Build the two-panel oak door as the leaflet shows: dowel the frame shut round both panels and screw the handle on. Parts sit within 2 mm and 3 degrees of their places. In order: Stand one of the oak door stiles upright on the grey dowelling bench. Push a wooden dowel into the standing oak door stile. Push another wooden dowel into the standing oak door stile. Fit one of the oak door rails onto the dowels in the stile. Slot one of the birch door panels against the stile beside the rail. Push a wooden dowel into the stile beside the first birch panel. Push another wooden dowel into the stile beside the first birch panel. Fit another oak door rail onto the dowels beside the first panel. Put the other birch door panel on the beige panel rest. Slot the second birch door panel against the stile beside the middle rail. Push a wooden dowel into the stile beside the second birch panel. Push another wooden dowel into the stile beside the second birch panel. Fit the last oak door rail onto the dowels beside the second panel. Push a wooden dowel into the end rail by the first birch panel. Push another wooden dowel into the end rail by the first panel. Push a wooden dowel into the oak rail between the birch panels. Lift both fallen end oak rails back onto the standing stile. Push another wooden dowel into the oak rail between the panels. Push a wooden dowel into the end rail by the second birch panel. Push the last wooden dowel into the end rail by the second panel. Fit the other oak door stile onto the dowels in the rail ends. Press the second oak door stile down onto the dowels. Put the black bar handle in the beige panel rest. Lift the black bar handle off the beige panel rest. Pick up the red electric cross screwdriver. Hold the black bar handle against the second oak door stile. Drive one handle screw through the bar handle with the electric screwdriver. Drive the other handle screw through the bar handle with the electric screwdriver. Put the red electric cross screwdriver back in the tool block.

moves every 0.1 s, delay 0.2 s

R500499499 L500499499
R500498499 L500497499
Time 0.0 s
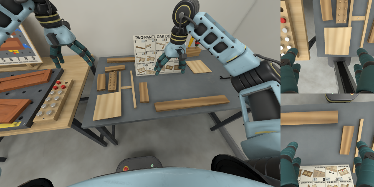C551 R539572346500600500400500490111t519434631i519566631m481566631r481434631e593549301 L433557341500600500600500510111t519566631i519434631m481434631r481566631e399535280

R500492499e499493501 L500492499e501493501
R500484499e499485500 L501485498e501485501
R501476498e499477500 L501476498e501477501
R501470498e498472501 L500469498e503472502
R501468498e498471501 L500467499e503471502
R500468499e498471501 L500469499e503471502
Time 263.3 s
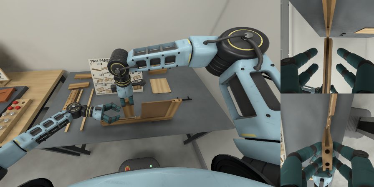C551 R487598317499600501519501402012t519486630i519514631m481514631r481486631e562530306 L470629315593535508491501600037t519527631i519473631m481473631r481527631e387587244

R515501500500503500500
L503501499500500503500
hold
hold
hold
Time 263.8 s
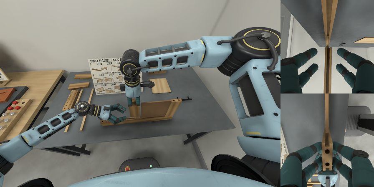C551 R495599317499600500510500400012t519486630i519514631m481514631r481486631e570530305 L476633315587548508490501600037t519527631i519473631m481473631r481527631e388586248

R504501500499499501500 L502499499
R507503501498499502500
hold
hold
R502500499
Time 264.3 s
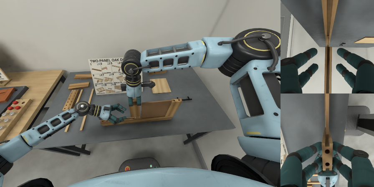C551 R496599318498600499510499401012t519486630i519514631m481514631r481486631e571531306 L476633315587548508490501600037t519527631i519473631m481473631r481527631e388586249

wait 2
R502499498
R504499499
R506500499
R508500499
R507501499500500499500
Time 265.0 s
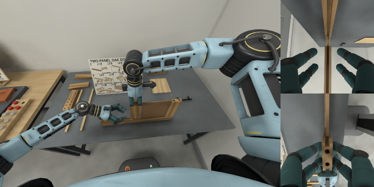C551 R497600317498600498510499401012t519486630i519514631m481514631r481486631e572531305 L476633315587548508490501600037t519527631i519473631m481473631r481527631e388586248

hold
R503500500500500498500
R502500499500500498500
hold
hold
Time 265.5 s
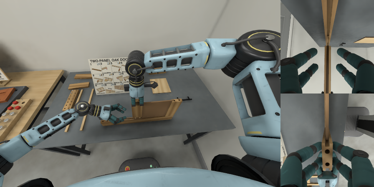C551 R499600318499600498510498401012t519486630i519514631m481514631r481486631e574531305 L476633315587548508490501600037t519527631i519473631m481473631r481527631e388586249

R501499499
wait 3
R500501499 L503499499
R500505499 L510498500
R501510499e497501501 L518498501
R501513500 L528496503
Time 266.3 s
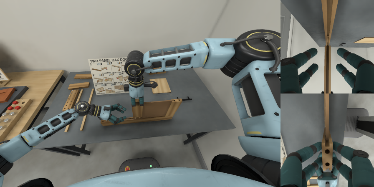C551 R499600318500600498510498401012t519486630i519514631m481514631r481486631e573531305 L476633315587548508490501600037t519527631i519473631m481473631r481527631e388586249

R502513500 L536495504
R501516500 L542495504
R501517500 L542495505501499500500
R501516500t500526485i500461473r500539472 L530496504
L516498502
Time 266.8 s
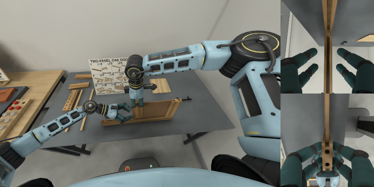C551 R499604318500600499510499401011t519486630i519514630m481514631r481486631e572532306 L488632317587548508491500600037t519527631i519473631m481473631r481527631e392589255

hold
hold
hold
hold
L500500501
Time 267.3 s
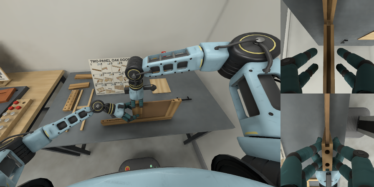C551 R498606319500600499510499401011t519486629i519514630m481514630r481486631e572533307 L495631318587548509490500599037t519527631i519473631m481473631r481527631e395591259

L500500502
hold
L500500502
hold
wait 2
L500500500
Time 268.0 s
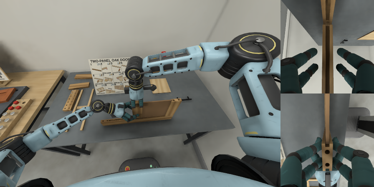C551 R498606319500600499510499401011t519486629i519514630m481514630r481486631e572533307 L495631318587548509490500599037t519527631i519473631m481473631r481527631e396591259

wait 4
Lt500494500i500505500m500505500r500495500
hold
Lt500494500i500505500m500505500r500495500
Lt500494500i500505500m500505500r500495500
Lt500494500i500505500m500505500r500495500
Lt500494500i500505500m500505500r500495500
Lt500497500i500505500m500505500r500495500
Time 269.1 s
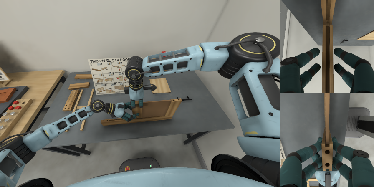C551 R498606319500600499510499401011t519486629i519514630m481514630r481486631e572533307 L495631318587548509490500599023t519518631i519479631m481479631r481521631e396591259

Lt500500499i500505500m500505500r500495500
Li500505500m500505500r500495500
Lt500494498i500505498m500505498r500495498
Lt500482493i500520490m500520490r500478489
Lt500473487i500534479m500534479r500464478
Lt500471483i500538473m500539473r500460472
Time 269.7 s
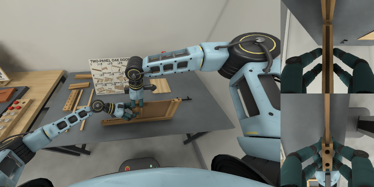C551 R498606319500600499510499401011t519486629i519514630m481514630r481486631e572533307 L495631318587548509490500599015t519516631i519485631m481485631r481516631e395591259

Lt500472484i500538474r500461473
R501510500500500499500
hold
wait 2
R502512500 L500503500
R502514500 L500507500
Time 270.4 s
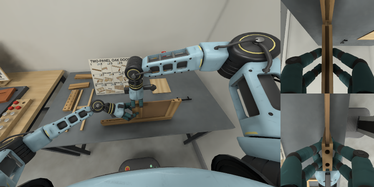C551 R498606319500600498510498401011t519486629i519514630m481514630r481486631e571533307 L495631318587548509490500599012t519514630i519486630m481486630r481514631e396591259

R502516500 L500510500
R501517501 L500513501
R501517502 L500514501
R501517502 L500516501
R501517502 L500517501
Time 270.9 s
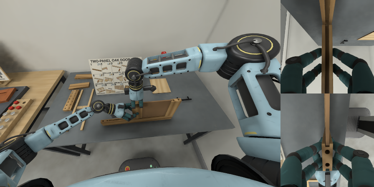C551 R498607319500600499510499401011t519486629i519514630m481514630r481486631e571534308 L495633319588547509490499599012t519514630i519486630m481486630r481514630e396592259

R501517503 L500519501
R501516503
hold
hold
hold
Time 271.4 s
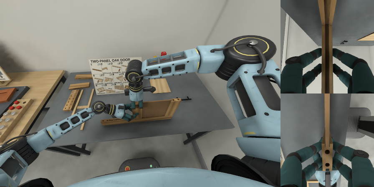C551 R498609320500600499510499401011t519486629i519514630m481514630r481486630e571535309 L495635320588547510490499599011t518514630i519486630m481486630r481514630e397594260

R501510502 L500511501
R502506501 L500507501
R502502501 L500503501
R502500500 L500500500
R502499499 L500499500
hold
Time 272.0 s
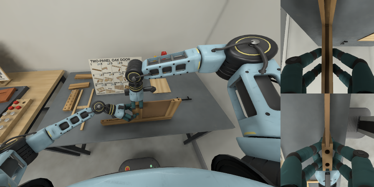C551 R498609319500600499510499401011t519486629i519514630m481514630r481486630e571534308 L495634319588547509490500599012t519514630i519486630m481486630r481514630e397593259

hold
hold
L500500499
hold
Rt500514494i500478489m500478489r500522489 Lt500485494i500522490m500522490r500478490
Rt500499500i500499500m500499500r500499500 Lt500499500i500499500m500499500r500499500
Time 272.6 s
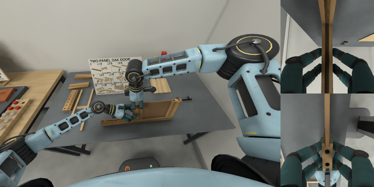C551 R499608318500600498510498401012t519486629i519514631m481514630r481486631e572534306 L495634317587548509490500600012t519514630i519485630m481486630r481514630e396592257

Rt500498500i500502500m500502500r500498500 Lt500502500i500498500m500498500r500502500
Rt500496500i500504500m500504500r500496500 Lt500504500i500496500m500496500r500504500
Rt500490501i500511500m500511500r500489500 Lt500511500i500491500m500491500r500511500
Rt500475500i500525499m500525499r500476499 Lt500524500i500477499m500476499r500523500
Rt500480501i500521500m500522500r500479500 Li500479500m500479500r500521500
Rm500514500r500486500 Li500486500m500486500
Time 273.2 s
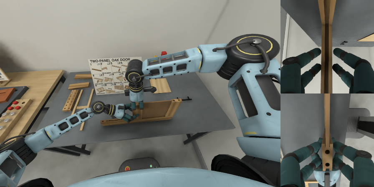C551 R499608318501600498510498401028t519477631i519522631m481522631r481477631e572534306 L495634318587548509490500599028t519522631i519478631m481478631r481522631e396592257

Rr500495500
hold
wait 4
R501492499 L492497498500500501500
R502479500 L475492496
R509470504500500501500 L463483495500500506500
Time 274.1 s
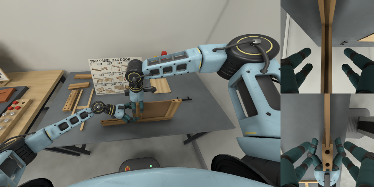C551 R499608318501600498510498401063t519460631i519540631m481540631r481460631e572534306 L495634318587548509490500599063t519540631i519460631m481460631r481540631e396592257

R520470509500500502500 L459473494499501512500
R535478516500500504500 L465461495498502521500
R551487525500501505500 L474450497497504529500
R563494531499501507500 L483447500498509533500
R570498534499500507500 L489451502499516531500
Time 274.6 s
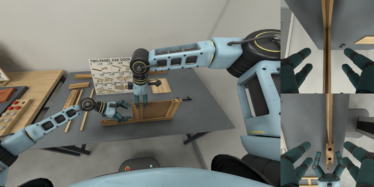C551 R504599321498600499510499401063t519460631i519540631m481540631r481460631e579531304 L482626316581558508490500600063t519540631i519460631m481460631r481540631e389583255

R570503533500500507500 L495459503501525526500
R565508531500500507500e543513474 L499466503502534520500
R553520526500501507500e532515479 L502472503503540515500
R538535519500501507500 L503475503504543512500
R523552510501501507500 L504476503505543511500
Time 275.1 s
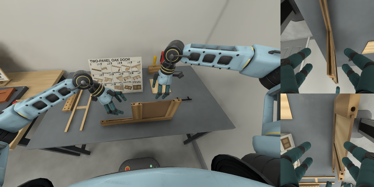C551 R533599335486599497510499400063t519460631i519540631m481540631r481460631e604537292 L476607317550586490522499598063t519540631i519460631m481460631r481540631e394570273

R510566504501500507500 L505476503506543510500
R503561499501500505500 L506478503507542509500
R500540498 L507481504508541508500e528471525
L509486507510541507500e527467522
L511491509511541506500e525466518
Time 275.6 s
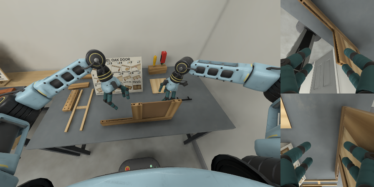C551 R541621339477597497509499400063t519460631i519540631m481540631r481460631e608547290 L477597318524593473575500566063t519540631i519460631m481460631r481540631e407563286

L513495511511541504500e526469516
L514497513511541503500e525475513
L515498515512541501500e523481510
R499499499500500501500 L515498515512542500500
L515499515512542498500
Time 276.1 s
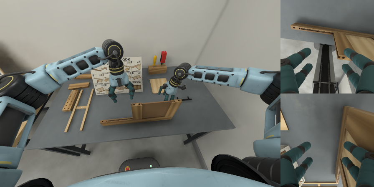C551 R541623339476597498509500400063t519460631i519540631m481540631r481460631e608548290 L481595322504598479598500518063t519540631i519460631m481460631r481540631e416552292

L514500514512542497500
L513501514511542495500
L512502512511541494500
L510506510510541493500
L507510508509540492500
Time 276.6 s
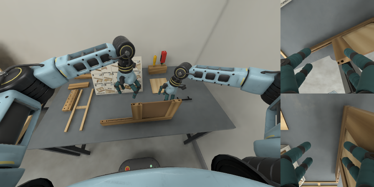C551 R541623339476597498509500400063t519460631i519540631m481540631r481460631e608548290 L488594330499600496588499452063t519540631i519460631m481460631r481540631e422548295

L505515506508540491500
L503518504507541490500
L502520504506542489500
L502521503505542489500
L501518503503535491500
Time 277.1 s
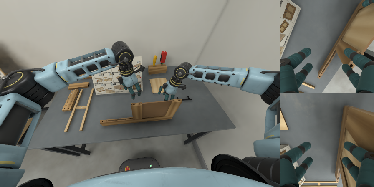C551 R541623339475597498509500400063t519460631i519540631m481540631r481460631e608548290 L492599334511599505550499414063t519540631i519460631m481460631r481540631e419552294

L500511501502521494500
hold
hold
hold
hold
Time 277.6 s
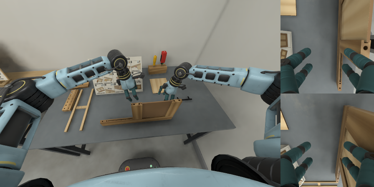C551 R541623339476597498509500400063t519460631i519540631m481540631r481460631e608548290 L493605335524597502509500400063t519540631i519460631m481460631r481540631e416558292

hold
hold
R498500499 L499499498
L499499497
hold
R498499498
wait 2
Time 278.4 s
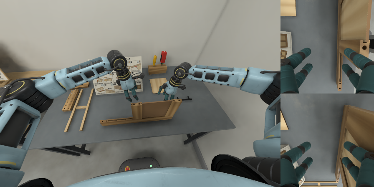C551 R540623339476597498509500400063t519460631i519540631m481540631r481460631e608548290 L493605334524597502509500400063t519540631i519460631m481460631r481540631e416558292

hold
hold
B504497500
B512493500
B521488499
B530483499
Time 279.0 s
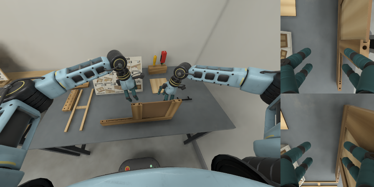C551 R540623339476597498509500400063t519460631i519540631m481540631r481460631e608548291 L493605335524597502509500400063t519540631i519460631m481460631r481540631e416558292

B537478499
B543475499
B547472499
B551470499
B553468499
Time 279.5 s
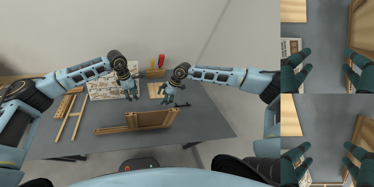C551 R540623339476597498509500400063t519460631i519540631m481540631r481460631e609548293 L493605335524597502509499400063t519540631i519460631m481460631r481540631e417558295

B554468499
B553469499
B550471498
B546473498
B541476499
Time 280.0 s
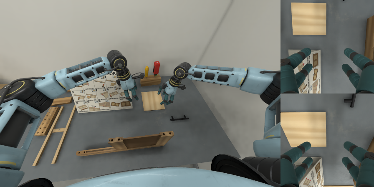C551 R540623339475597498509500400063t519460631i519540631m481540631r481460631e607548290 L493605334524597502509499400063t519540631i519460631m481460631r481540631e415558291

B534480500
R499499498 B526484500
B518489499
B510494499
hold
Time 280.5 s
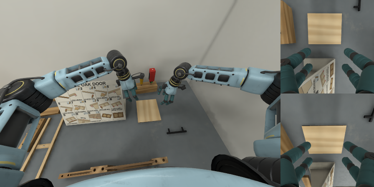C551 R540623338475597498509500400063t519460631i519540631m481540631r481460631e607548289 L493605334524597502509499400063t519540631i519460631m481460631r481540631e415557290

hold
hold
hold
hold
R499521501 L500524500
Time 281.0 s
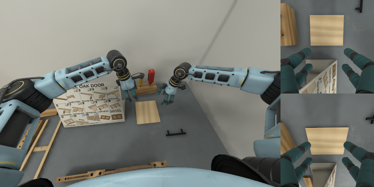C551 R540623339476597498509500400063t519460631i519540631m481540631r481460631e608548290 L493605334524597502509500400063t519540631i519460631m481460631r481540631e416558292

R498541500500499500500 L500548499
R496557499 L500567498
R496559500 L500572499
R495556500 L500572499501499500500
R496550499 L501570499
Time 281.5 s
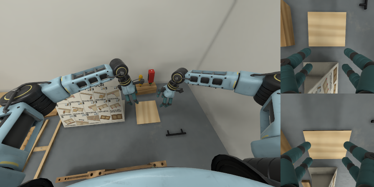C551 R540634340476597497510499400063t519460631i519540631m481540631r481460631e605552292 L493617335524597501509499400063t519540631i519460631m481460631r481540631e416563291

R497534498 L502566499
L503560499
R499505498 L502541498
L501521498
hold
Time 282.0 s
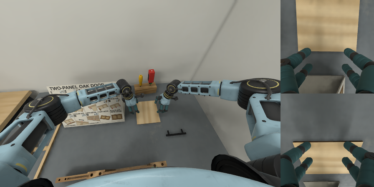C551 R538652339476597497510499401063t519460631i519540631m481540631r481460631e600560295 L494647335523597502510499401063t519540631i519460631m481460631r481540631e421575289

R499499499
hold
hold
R497506499 L501507499
R496513498 L503514499
R494519497500500499500 L504520499
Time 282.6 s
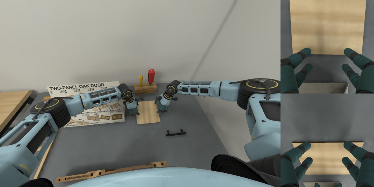C551 R538652340475597497510500401063t519460631i519540631m481540631r481460631e600560295 L494652335523597502510500401063t519540631i519460631m481460631r481540631e422578289

R494519496e488508506 L504520499
R495514497e491503505 L502515499
Re495500503
hold
hold
